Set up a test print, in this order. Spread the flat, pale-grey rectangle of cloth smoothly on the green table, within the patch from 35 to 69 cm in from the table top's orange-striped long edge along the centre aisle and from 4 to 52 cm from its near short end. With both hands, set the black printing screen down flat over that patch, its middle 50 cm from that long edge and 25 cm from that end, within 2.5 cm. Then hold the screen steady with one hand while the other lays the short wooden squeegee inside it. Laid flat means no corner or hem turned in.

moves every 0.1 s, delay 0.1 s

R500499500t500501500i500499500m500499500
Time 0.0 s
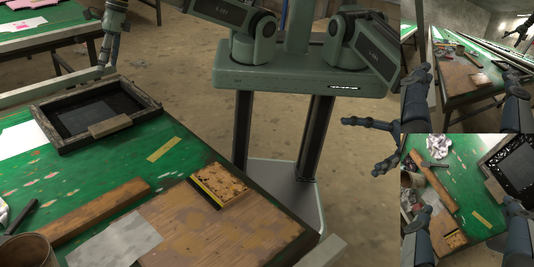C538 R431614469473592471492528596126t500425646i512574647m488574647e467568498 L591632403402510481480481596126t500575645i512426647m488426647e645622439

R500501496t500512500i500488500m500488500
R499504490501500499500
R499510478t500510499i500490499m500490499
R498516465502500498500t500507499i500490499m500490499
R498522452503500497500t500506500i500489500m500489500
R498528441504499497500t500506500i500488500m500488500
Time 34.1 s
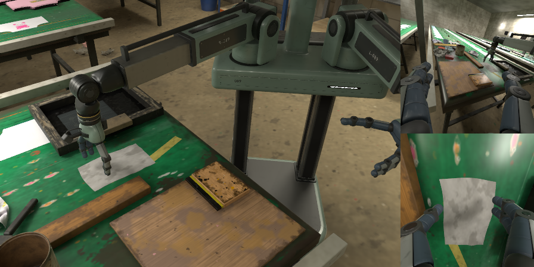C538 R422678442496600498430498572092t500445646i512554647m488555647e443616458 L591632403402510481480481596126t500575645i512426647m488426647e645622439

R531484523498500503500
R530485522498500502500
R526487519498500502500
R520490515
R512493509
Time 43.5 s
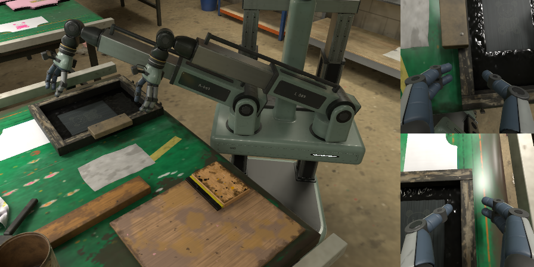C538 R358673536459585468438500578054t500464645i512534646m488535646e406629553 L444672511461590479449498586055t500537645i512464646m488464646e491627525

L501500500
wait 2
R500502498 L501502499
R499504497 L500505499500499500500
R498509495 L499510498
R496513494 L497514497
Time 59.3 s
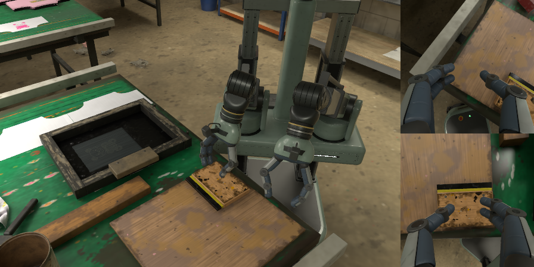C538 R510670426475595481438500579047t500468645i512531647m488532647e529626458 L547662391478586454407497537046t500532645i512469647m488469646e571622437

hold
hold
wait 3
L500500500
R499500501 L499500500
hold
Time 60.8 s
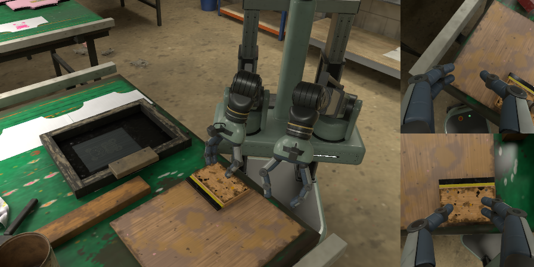C538 R511670426476595481438500578059t500461647i512537648m488538648e529626458 L546662391478586454407497537046t500532645i512469647m488469646e571622437

Rt500453479i500547482m500547482
Rt500473483i500531483m500530483
Rm500514490
Rt500492494
Rt500494494
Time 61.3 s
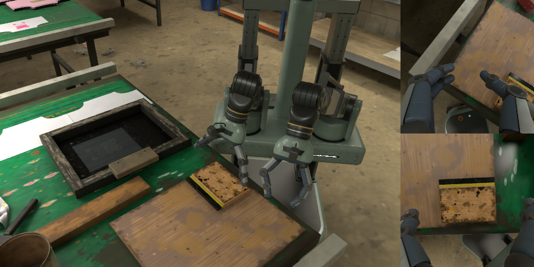C538 R511670426476595481438500578126t500402630i512601629m488601630e529626458 L546662391478586454407497537046t500532645i512469647m488469646e571622437

hold
R501501500t500504504i500494504m500494504
R501504499t500505504
R501509499t500505504i500494503m500494503
R501514499500501500500t500502501i500499500m500499500
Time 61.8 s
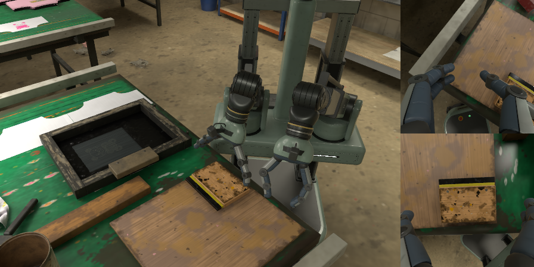C538 R511671426476595481438500578126t500402630i512597632m488597632e529628458 L546662391478586454407497537046t500532645i512469647m488469646e571622437

R502519499t500506504i500497502m500497502
R502523499t500502502
R501524500t500504502i500495503m500495503
R501523500t500498499i500500499m500500499
R500520500t500503502i500497502m500497502
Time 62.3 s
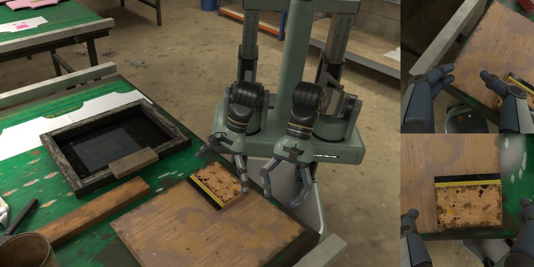C538 R512680426475595481439500579126t500407633i512592635m488592635e530635459 L546662391478586454407497537046t500532645i512469647m488469646e571622437

R500516500t500499500i500501499m500501499
R500511500
R500507500
R501504500
Ri500501500
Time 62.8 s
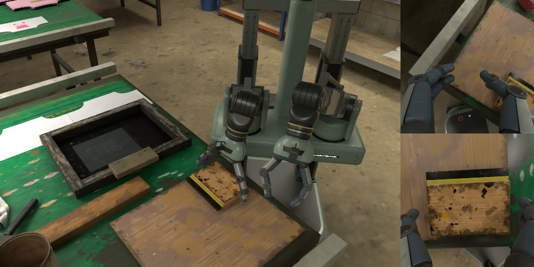C538 R512685426475595481439500579126t500406633i512592634m488592634e530639459 L546662391478586454407497537046t500532645i512469647m488469646e571622437

hold
hold
hold
Rt500504504i500496503m500495504
hold
Rt500505504m500495504
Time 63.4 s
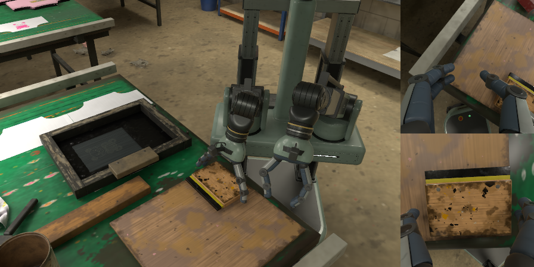C538 R512686426475595481439500579126t500409635i512591636m488589637e530640459 L546662391478586454407497537046t500532645i512469647m488469646e571622437

Rt500508505i500493505m500495504
Rt500508505i500493505m500495504
Ri500493505m500497502
Rt500504503i500493504m500499500
Rt500500501i500493504
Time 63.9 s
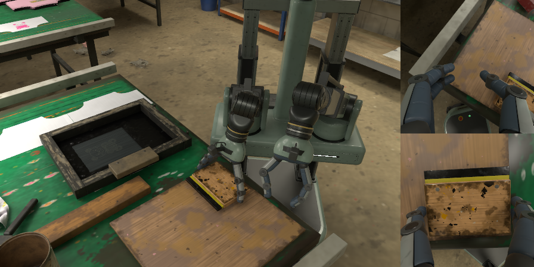C538 R512686426475595481439500579126t500417641i512584641m488586640e530640459 L546662391478586454407497537046t500532645i512469647m488469646e571622437

Rt500505503i500494503m500493504
Rt500519507i500485506m500483508
Rt500533509i500475507m500474509
Rt500535509i500472508m500473509
Rt500535509i500471508m500472509
Rt500535509
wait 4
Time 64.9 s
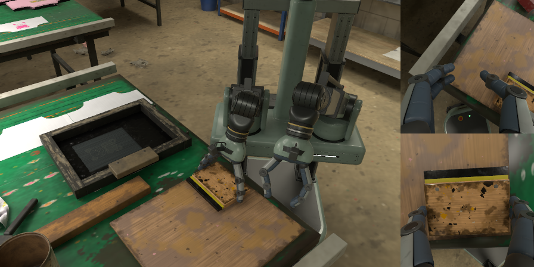C538 R512686426475595481439500579126t500419642i512581643m488582642e530639459 L546662391478586454407497537046t500532645i512469647m488469646e571622437

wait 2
R500498500 Lt500504500i500496500m500496500
R500495500
R500489500 Li500496500
R500480500
R500470500
R499462501499500500500
R494459502
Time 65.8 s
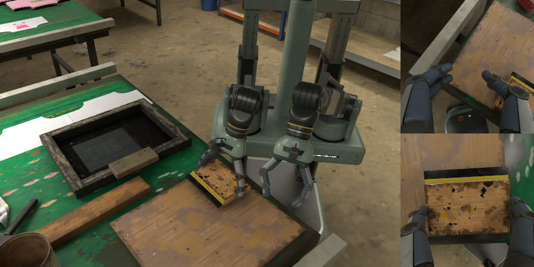C538 R512681426476595481439500579126t500419642i512581643m488582642e530635459 L546662391478586454407497537054t500536645i512465647m488465646e571622437

R486461504 L500500501
R474469507 L497500502
R462478510 L491500505501502500500
R450488515 L479501512501504499500
R442494519 L466503519502507499500
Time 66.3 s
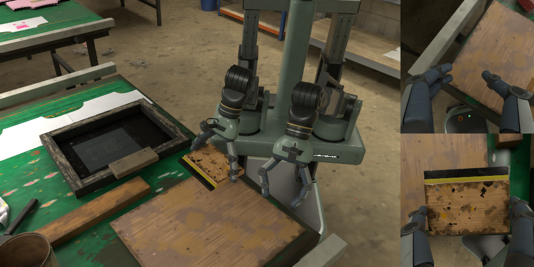C538 R505667428476595480439501579126t500419642i512581643m488582642e524624459 L545662391478586454407497538054t500536645i512465647m488465646e570622438

R438498524501500500500 L451505528502509499500
R437500527 L440506536503512499500
R438500530501499500500 L433507543503513499500
R440500533 L431507548503514498500
R441500536 L433507551503515498500
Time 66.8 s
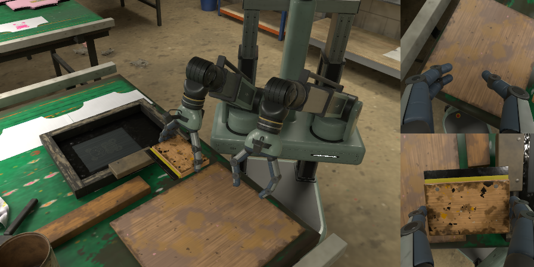C538 R478666438477595481438500579126t500419642i512581643m488582642e500623468 L523665404474588461414497551054t500536645i512465647m488465646e551623446

R443500538 L435507554503515498500
R445499541499500501500 L437507557504515498500
R447499544 L439508560503514498500
R450498546499500502500 L442508562503514498500
R452499548 L445508564503514498500
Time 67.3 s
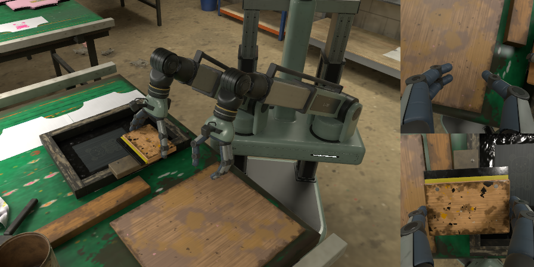C538 R455667453477595480438501578126t500419642i512581643m488582642e481623482 L496668426470590470426497567054t500536645i512465647m488465646e531624460

R454499550 L448507567503514498500
R457500551500501502500 L451508568503514498500
R463504547 L456510563502513498500
R471509540 L462513555502511498500
R480516529 L469517540502509498500
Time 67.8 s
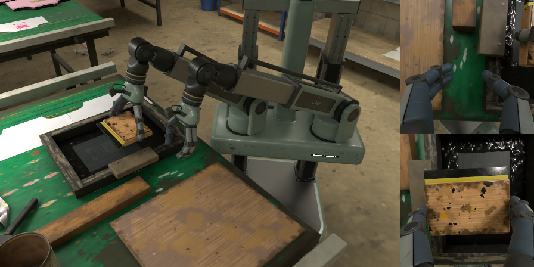C538 R436668473475595479438501578126t500419642i512581643m488582642e468625497 L475672453468592479440497580054t500536645i512465647m488465646e514627477

R487519519501500500500 L475520525502506499500
R494519510501500499500 L482522510
R498516504 L487522500
R500510501501500499500 L491519496
L494515495
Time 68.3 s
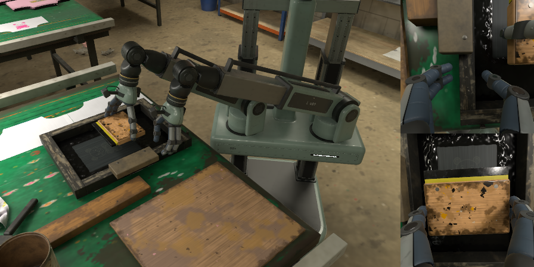C538 R431675479476595480438501578126t500419642i512581643m488582642e465631501 L466681461468593483445497583054t500536645i512465647m488465646e507634480

L496510496
L498506497
hold
hold
hold
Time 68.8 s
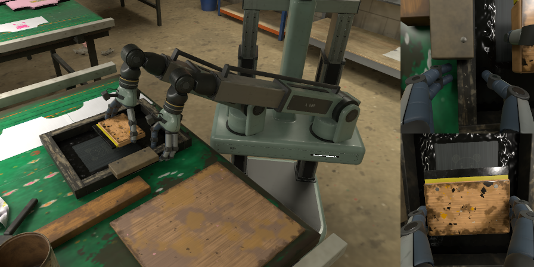C538 R431676479476595481438500578126t500419642i512581643m488582642e465631501 L464685459468593483445496583054t500536645i512465647m488465646e506636479

hold
hold
Rt500536509m500474509
R502498499 L501498499
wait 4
Lt500495500i500505500m500505500
hold
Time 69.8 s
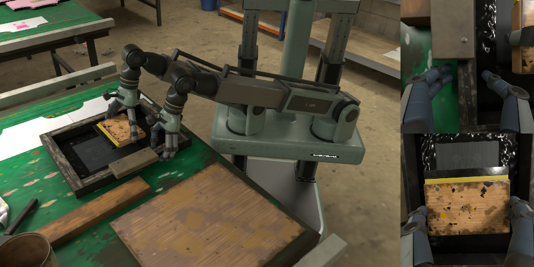C538 R432676479476595481438500578126t500419642i512581643m488582642e465631501 L464684459468593483445496583054t500536645i512465647m488465646e506636479

Lt500495500i500505500
Lt500495500i500505500m500505500
Lt500495500i500505500m500505500
Lt500495500i500505500m500505500
Lt500495500i500505500m500505500
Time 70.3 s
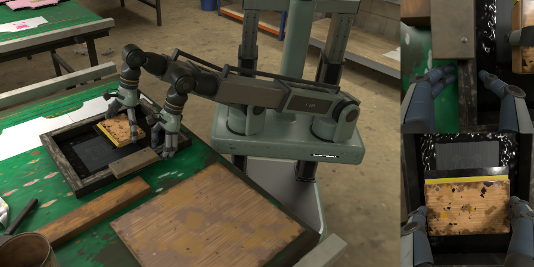C538 R432676479476595481438500578126t500419642i512581643m488582642e465631501 L464684459468593483445496583038t500528645i512473647m488473646e506636479

Lt500495500i500505500m500504500
Lt500496500i500505500m500504500
Lt500496500i500501500m500504500
Lt500501500m500505500
Lt500489496i500510497m500508498
Lt500477490i500519493m500516494
Lt500469484i500526490m500523490
L501499500t500470485
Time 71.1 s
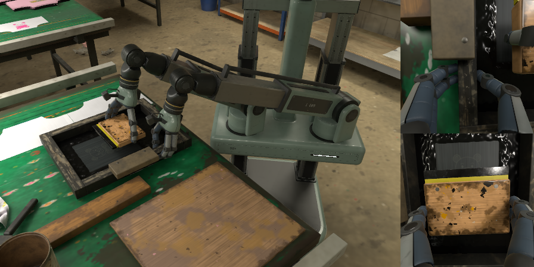C538 R432676479476595481438500578126t500419642i512581643m488582642e465631501 L464685459468593483445496583026t500521644i512478646m488479646e506636479

Lm500523491
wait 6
R501500500
R501503500
R501508500
R501512500
R501515500
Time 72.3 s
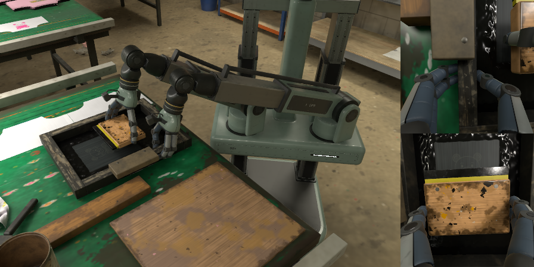C538 R432678479476595481438500578126t500419642i512581643m488582642e465632501 L464685459468593483445497583026t500521644i512478646m488479646e506636479

R501517499
R501516499
R502514499
R502510500500500501500
R501507500
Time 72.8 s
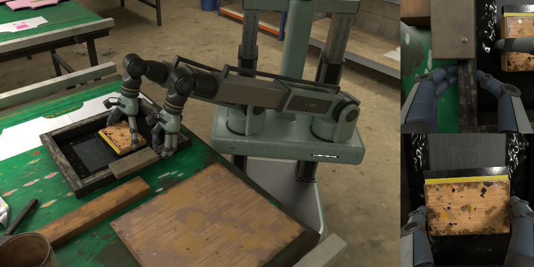C538 R432685479476595481438500578126t500419642i512581643m488582642e466639501 L464685459468593483445497583025t500521644i512478646m488479646e506636479

R501504500
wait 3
R501500500t500518506i500486505m500487505
Rt500501500i500500501m500500501
Rt500498499i500502499m500502499
Rt500496497i500504497m500504497
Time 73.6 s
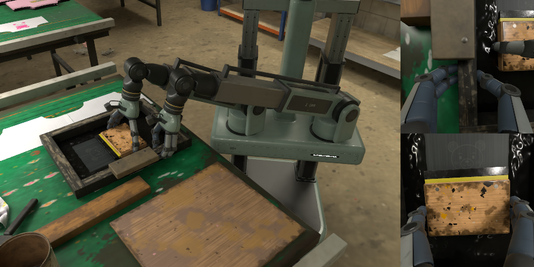C538 R432687479475595481438500578126t500418641i512582642m488583641e467640501 L464685459468593483445497583025t500521644i512478646m488479646e506636479

Rt500489492i500510492m500509493
Rt500488491i500511492m500511492
Rt500493495i500506496m500505496
Ri500501499m500500499
Rt500501501m500498501
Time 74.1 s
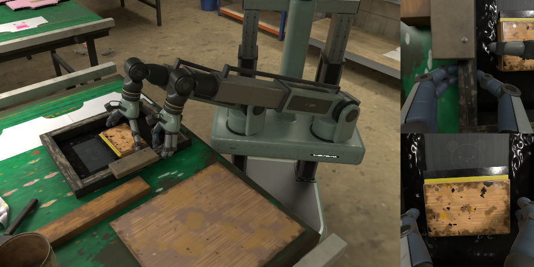C538 R432687479476595481438500578126t500406633i512592635m488592635e467640501 L464685459468593483445497583025t500521644i512478646m488479646e506636479

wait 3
R501495499 Lt500484494i500513496m500512496
R501490499 Lt500501500i500501500m500501500
R501481499 Lt500502500i500498500m500498500
R501473500 Lt500504500i500496500m500496500
R503465501 Lt500508500i500492500m500491500
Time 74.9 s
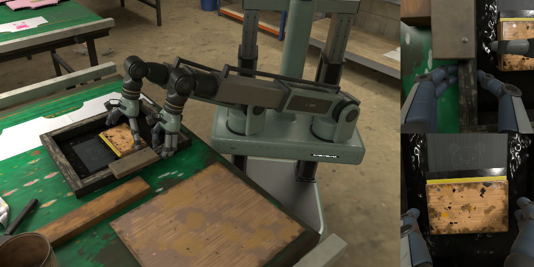C538 R432684479475595481438500578126t500407634i512591635m488592635e466636501 L464685459468593483445496583030t500524645i512476647m488477646e506636479

R505458502500500501500 Lt500509500i500492500m500491500
R510453504499500503500 L501495500t500506500i500495500m500494500
R514451506498500505500 L501491500
R517453508497500506500 L501482500
R518458509497500506500 L501475500t500500501
